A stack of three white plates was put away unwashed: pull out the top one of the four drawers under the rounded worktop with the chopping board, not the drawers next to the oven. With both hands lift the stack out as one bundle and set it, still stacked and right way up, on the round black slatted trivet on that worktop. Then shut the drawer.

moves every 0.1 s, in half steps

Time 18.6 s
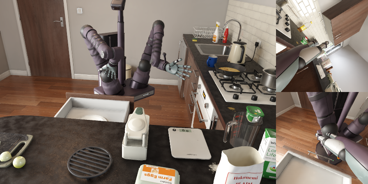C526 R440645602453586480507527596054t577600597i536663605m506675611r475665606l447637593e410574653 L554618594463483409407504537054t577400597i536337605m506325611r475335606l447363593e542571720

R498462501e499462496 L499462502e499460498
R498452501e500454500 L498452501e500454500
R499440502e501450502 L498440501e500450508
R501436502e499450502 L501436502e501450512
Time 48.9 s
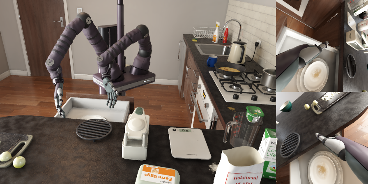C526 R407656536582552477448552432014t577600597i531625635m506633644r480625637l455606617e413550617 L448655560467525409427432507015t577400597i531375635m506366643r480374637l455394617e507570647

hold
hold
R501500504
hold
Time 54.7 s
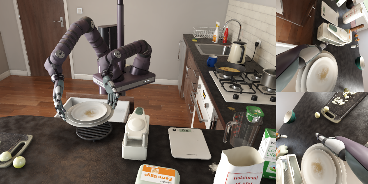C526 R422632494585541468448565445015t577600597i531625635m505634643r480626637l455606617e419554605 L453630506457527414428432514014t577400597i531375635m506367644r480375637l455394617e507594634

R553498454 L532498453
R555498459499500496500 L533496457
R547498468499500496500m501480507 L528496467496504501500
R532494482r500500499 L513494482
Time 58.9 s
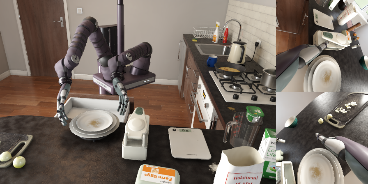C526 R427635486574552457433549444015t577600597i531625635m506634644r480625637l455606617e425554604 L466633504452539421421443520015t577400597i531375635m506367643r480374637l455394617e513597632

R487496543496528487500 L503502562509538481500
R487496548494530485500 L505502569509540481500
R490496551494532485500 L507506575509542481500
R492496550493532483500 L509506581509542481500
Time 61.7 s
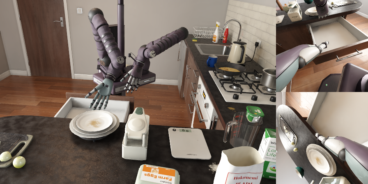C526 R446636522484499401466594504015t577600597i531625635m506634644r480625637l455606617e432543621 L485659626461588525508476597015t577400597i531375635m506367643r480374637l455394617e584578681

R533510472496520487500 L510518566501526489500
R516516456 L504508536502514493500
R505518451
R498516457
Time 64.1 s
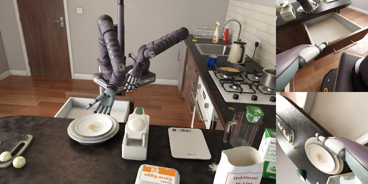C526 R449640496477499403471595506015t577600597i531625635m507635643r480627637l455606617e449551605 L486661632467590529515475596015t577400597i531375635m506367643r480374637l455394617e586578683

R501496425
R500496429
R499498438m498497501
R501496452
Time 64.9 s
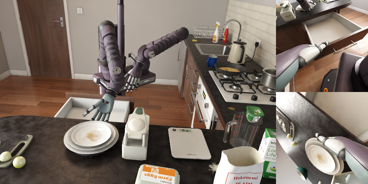C526 R449640480478499403471595506015t577600597i531625635m505634643r479626637l455606617e452558597 L486661632467590529515475596015t577400597i531375635m506367643r480374637l455394617e586578683

hold
R501496483
R501496466r501498501
R500496448
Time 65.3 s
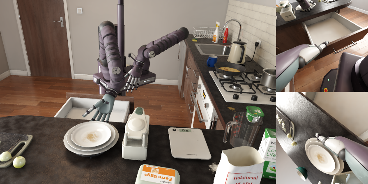C526 R449640478478500403471595506015t577600597i531625635m506634643r480626637l455606617e452559595 L486661632467590529515475596015t577400597i531375635m506367643r480374637l455394617e586578683

R499496440
R500496435r501497502
R502496435
R500496434
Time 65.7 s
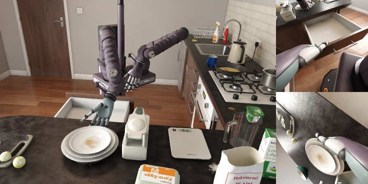C526 R449640467477500403471595506015t577600597i531625635m506634644r480626637l455606617e453565589 L486661632467590529515475596015t577400597i531375635m506367643r480374637l455394617e586578683

R500496435
R500494435
R501496439
R500496450r500497501
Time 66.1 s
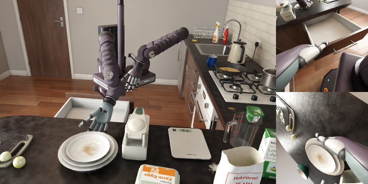C526 R449640456477499403471595506015t577600597i531625635m505634644r480626637l455606617e452572583 L486661632467590529515475596015t577400597i531375635m506367643r480374637l455394617e586578683

R500496465
R499492498
R501490533
R499488563e513452538
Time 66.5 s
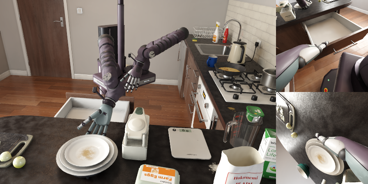C526 R449639453478499403471595505014t577600597i531625635m504632645r480624638l455606617e452574582 L486661632467590529515475596015t577400597i531375635m506367643r480374637l455394617e586578683

R500488579m501501499r500501500
R499474584m501502499r500502499 L501498502
R499456584m501502499
R499436577
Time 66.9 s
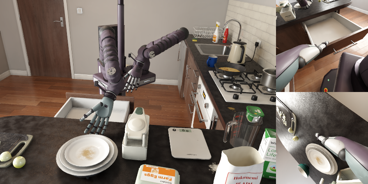C526 R449636467478498402471596505014t577600597i531625635m505633644r480625637l455606617e452563591 L486661632467590529515475596015t577400597i531375635m506367643r480374637l455394617e586578683

R500426571
R499432554
R499448540
R500470523
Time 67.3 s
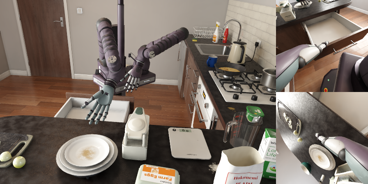C526 R449625477478498402471596505015t577600597i531625635m505634644r480625637l455606617e446554601 L486661632467590529515475596015t577400597i531375635m506367643r480374637l455394617e586578683

hold
hold
hold
R491494513500502500500 L497504503499502496500
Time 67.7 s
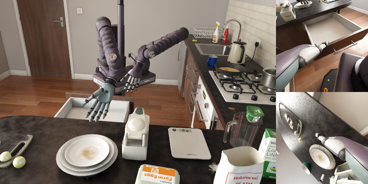C526 R449623478478498403471595505015t577600597i531625635m505634644r480625637l455606617e446553602 L486661632467590529515475596015t577400597i531375635m506367643r480374637l455394617e586578683

R483492521502502499500 L493510504498504492500
R477490527 L486512508495506491500
R475492528504502501500 L479512512494508493500
R477494527 L475508513492508494500
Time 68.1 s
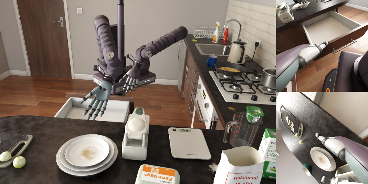C526 R445622483477500403471595507015t577600597i531625635m505634644r480625637l455606617e443551605 L484664633472592528518476596015t577400597i531375635m506367643r480374637l455394617e583576680

R479494527502502501500 L475506513493506496500
R480494524 L477498509492504494500
R479494523501502502500 L481494506494502493500
R481496520 L485502500494502493500
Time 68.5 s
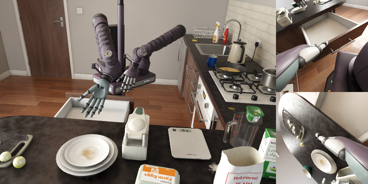C526 R442622486476501403470595508015t577600597i531625635m505634644r480625637l455606617e440549608 L480664634476594525519480596015t577400597i531375635m506367643r480374637l455394617e578573677

R482496518 L491520496496500495500
R484496517 L496548495499500496500
R484496517 L498568492
R479496521 L498564484
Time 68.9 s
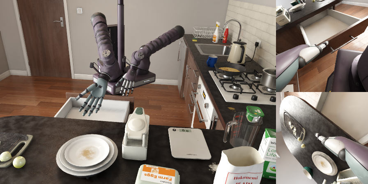C526 R439621489476501403470595508015t577600597i531625635m505634644r480625637l455606617e438548610 L479673632478594524519480596015t577400597i531375635m506367643r480374637l455394617e575573671

R474496524501500502500 L497546470
R470496527 L496526449494500500500
R470496527 L493516431487500499500
R470498527 L489512410481500499500m500496499
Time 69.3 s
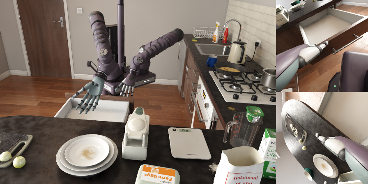C526 R434621493476501403469595509015t577600597i531625635m505634644r480625637l455606617e434546613 L478678623478595521519483597011t577400597i531375635m506374647r480375637l455394617e572578664

R468498528 L487514389477498498500m500490496e474526453
R467500528 L487516381474498497500m500489496e473532449
R465498531 L486516379474498497500m500489495e471534450
R464498533 L486516379472500498500m500489495e469536451
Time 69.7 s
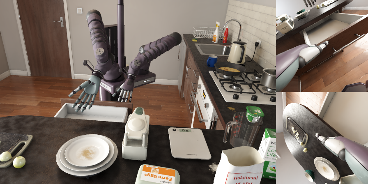C526 R428621498476501403469595509015t577600597i531625635m505634644r480625637l455606617e430545617 L476681602480598507518496598012t577400597i531375635m506371646r480374637l455394617e567583656

R462498536 L486516379472500498500m500489494e468538453
R460498536 L486516379472498498500m500488494e468540455
R459500539 L487514381473498499500m500487494e466544456
R457500539500500500500 L487514381473498499500m501487494e467546457
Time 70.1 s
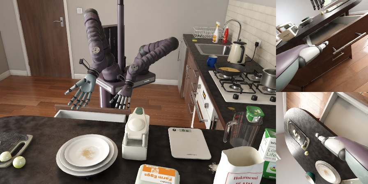C526 R421622504476501403469595509015t577600597i531625635m505634644r480625637l455606617e424544622 L473685580481598493518511598014t577400597i531375635m505368645r480374637l455394617e562590647

R458500541 L487514381473498499500m501487493e465548458
R454500544 L487516381473498499500e463554459
R453498547500498500500 L487516381472498498500m501487493e461558459
R449500548 L487518381472498498500
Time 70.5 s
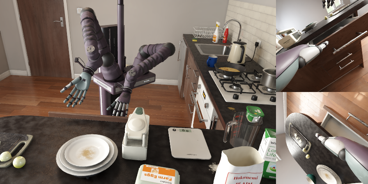C526 R412622511477501403469595509015t577600597i531625635m505634644r480625637l455606617e418543629 L471688558482596478517525595014t577400597i531375635m506367644r480374637l455394617e555598640

R448500550502500499500 L487516381473496499500
R446500553 L487516381473496499500
R445498555501500498500 L488516385473496499500
R448500552 L489514395475498499500m499489495e452568472
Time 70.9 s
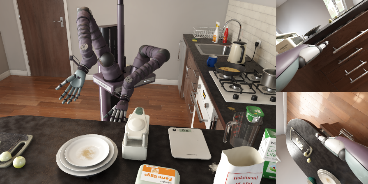C526 R403622520477503403470595510015t577600597i531625635m505634644r480625637l455606617e410543639 L468691536483592464515538591016t577400597i531375635m506365642r480374637l455394617e546608634

R453500547501500498500 L489512410479498500500
R465500537 L492508429484498501500
R475498528 L494506450487498499500m499494497
R486498516 L499502473m500497498
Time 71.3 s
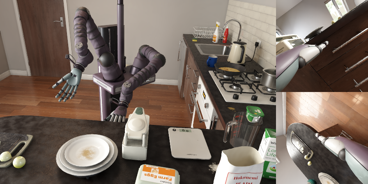C526 R397623526477503403470595510015t577600597i531625635m505634644r480625637l455606617e406544647 L467693523484588456515546588020t577400597i531375635m505356639r480374637l455394617e538616630

Lm500506503
R499498504 Lm500508504
L501500502m500507504
Lm500504502
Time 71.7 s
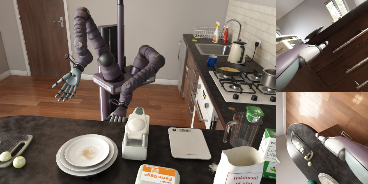C526 R396623526477503403470595510015t577600597i531625635m505634644r480625637l455606617e405544647 L467693522484588455515547587015t577400597i531375635m505365644r480374637l455394617e538618630

L500498506
L500494523498500501500
L504488545
L506482573
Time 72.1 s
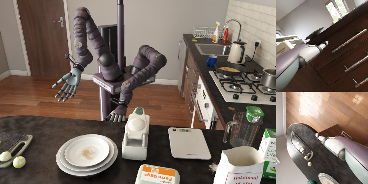C526 R396623526477503403470595510015t577600597i531625635m505634644r480625637l455606617e405544647 L467692527484588454514548587015t577400597i531375635m505366644r480374637l455394617e540617631

L511478595e567482522
L509480605
L511480603
L507484583
